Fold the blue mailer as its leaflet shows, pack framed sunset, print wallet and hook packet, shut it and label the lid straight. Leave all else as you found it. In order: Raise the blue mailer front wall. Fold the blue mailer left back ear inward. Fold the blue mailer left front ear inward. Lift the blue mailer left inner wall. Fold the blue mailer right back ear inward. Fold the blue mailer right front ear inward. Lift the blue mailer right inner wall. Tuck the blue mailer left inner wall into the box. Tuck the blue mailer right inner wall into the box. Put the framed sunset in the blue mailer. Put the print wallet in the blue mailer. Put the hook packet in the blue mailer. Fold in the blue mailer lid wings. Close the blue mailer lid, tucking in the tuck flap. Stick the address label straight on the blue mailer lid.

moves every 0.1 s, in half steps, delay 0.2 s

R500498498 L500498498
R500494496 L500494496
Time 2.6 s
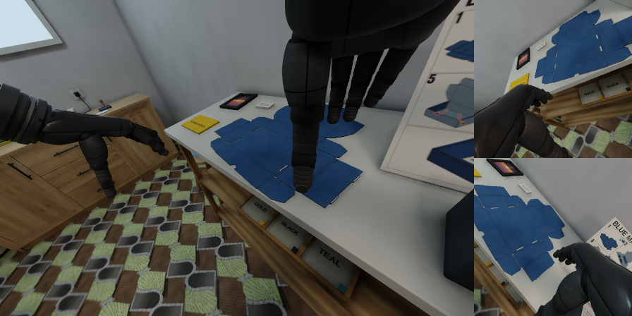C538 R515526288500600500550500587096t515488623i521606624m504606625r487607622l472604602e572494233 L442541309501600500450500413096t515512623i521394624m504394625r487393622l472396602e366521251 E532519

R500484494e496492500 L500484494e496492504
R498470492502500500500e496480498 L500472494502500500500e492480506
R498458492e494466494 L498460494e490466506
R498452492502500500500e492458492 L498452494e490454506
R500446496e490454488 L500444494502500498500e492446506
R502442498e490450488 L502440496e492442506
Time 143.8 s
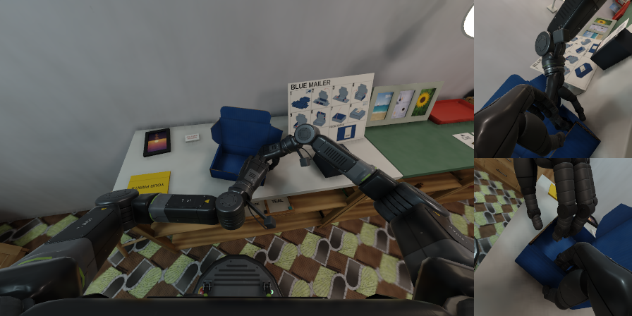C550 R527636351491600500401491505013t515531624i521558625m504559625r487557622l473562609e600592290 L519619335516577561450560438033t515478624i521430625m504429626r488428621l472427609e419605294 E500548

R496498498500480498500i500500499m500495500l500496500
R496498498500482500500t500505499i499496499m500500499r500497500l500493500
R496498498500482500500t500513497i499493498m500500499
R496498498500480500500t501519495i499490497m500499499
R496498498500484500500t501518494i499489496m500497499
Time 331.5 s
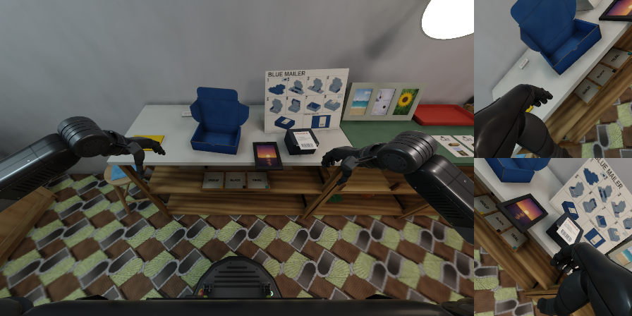C550 R580611330505600494479507597060t515509625i521584625m504584625r487585621l472587609e628584249 L424611340498600494474493404096t515512623i521394624m504394625r488393622l472396602e366569261 E500548

R494486492498496504500
R498492496500498502500
hold
hold
hold
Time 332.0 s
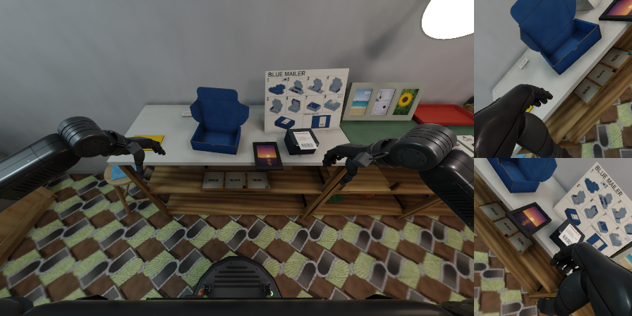C550 R579606327502600493474507596060t515509625i521584625m504584625r487585621l472587609e630582248 L424611340498600493474493404096t515512623i521394624m504394625r488393622l472396602e366569261 E500548

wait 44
L538504504500516498500
L576510507500530494500
L605512509500540492500
L605512509500542492500
L605512509500542494500
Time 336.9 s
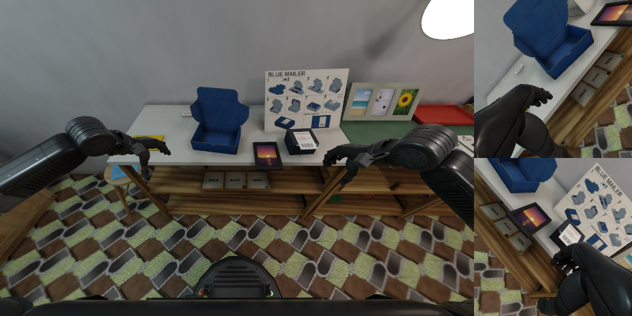C550 R579605327502600493474507596060t515509625i521584625m504584625r487585621l472587609e630582249 L430611341499600494465494407096t515512623i521394624m504394625r488393622l472396602e369572265 E500548

L602512507500542494500
L602512507500540492500
L602512507500540492500
L603512509502540492500
L603512509502542492500
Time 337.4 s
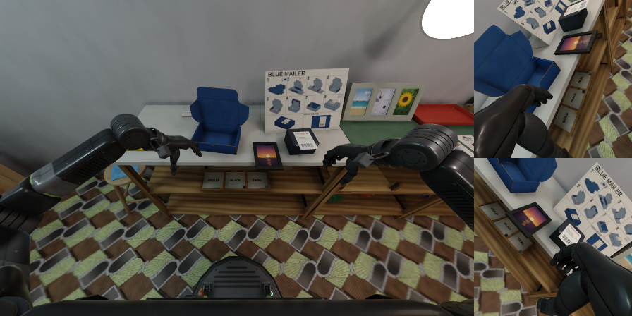C550 R579606327502600493474507596060t515509625i521584625m504584625r487585621l472587609e629582248 L455615344502600493434496425096t515512623i521394624m504394625r488393622l472396602e380582280 E500548

L602512507500542492500
R498498500 L594510508500538492500
L562506503500526494500
L524502501
hold
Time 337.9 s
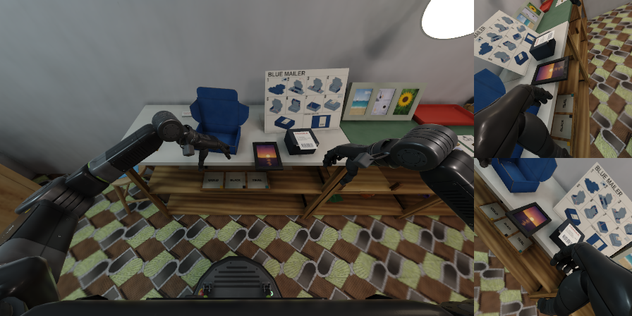C550 R578606327502600493474507596060t515509625i521584625m504584625r487585621l472587609e629582248 L480618347506599491413501451096t515512623i521394624m504394625r488393622l472396602e396588294 E500548

L496498498
hold
hold
hold
B501500498
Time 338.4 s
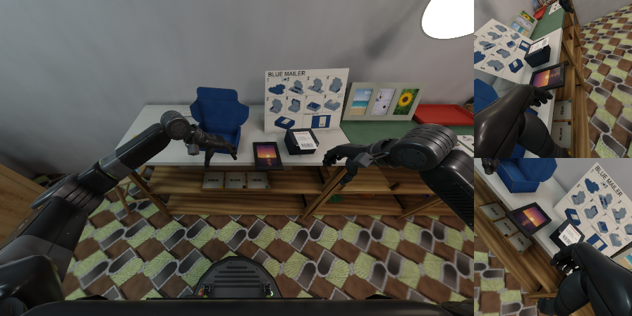C550 R578606327502600493474507596060t515509625i521584625m504584625r487585621l472587609e629582248 L483618348507599491410502455096t515512623i521394624m504394625r488393622l472396602e399589295 E500548

B503502489
B508504474
B513507458
B517509445
L498502504500500500500 B520510434
B522511427
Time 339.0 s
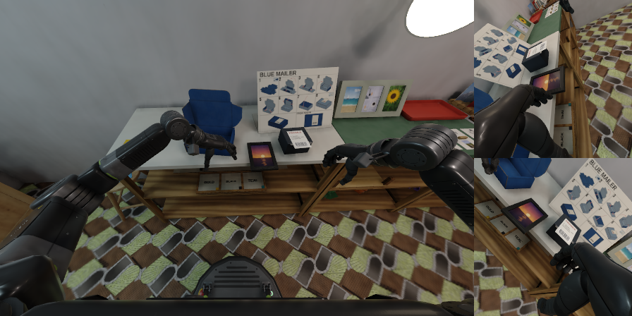C550 R578605327502600494474507596060t515509625i521584625m504584625r487585621l472587609e629582249 L483618348507599492411502455096t515512623i521394624m504394625r488393622l472396602e398589296 E500548

B522511426
B521510430
B519509437
B516508447
B512506460
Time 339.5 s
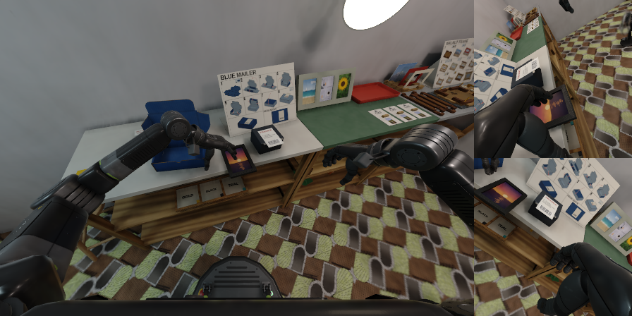C550 R579606327502600493474507596060t515509625i521584625m504584625r487585621l472587609e630582248 L484618348507599492411502455096t515512623i521394624m504394625r488393622l472396602e399589295 E500548

B507504476
hold
hold
hold
hold
